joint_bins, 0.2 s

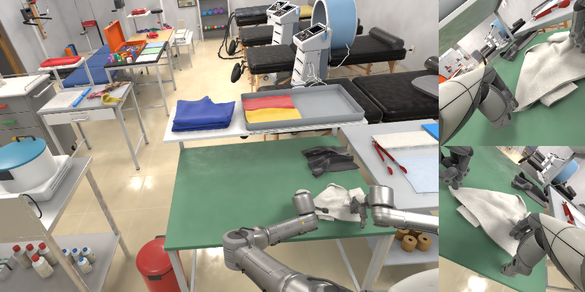R joints 44 38 -60 108 26 -86 77, 633 -128 22, -10 1 -99, 99 -11 -10, 68, tips 12 8 134, 25 93 135, 6 93 135, -11 94 131. L joints 54 38 -75 92 19 -50 69, 725 69 16, 16 -6 -98, -93 32 -17, 0, tips 22 -48 87, 20 -43 131, 6 -47 81, -11 -44 72. Torso joints 681. Base. Camera -148 423 1028, 82 0 -57, -7 -99 -10

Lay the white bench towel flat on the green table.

128 128 128 128 128 128 128 169 128 128 128 128 128 128 128 128 128 128 128 128 128 128 128 128 128 128 128 0 128 128 128 127 127 128 128 128 128 128 128 128 128 128 128 128
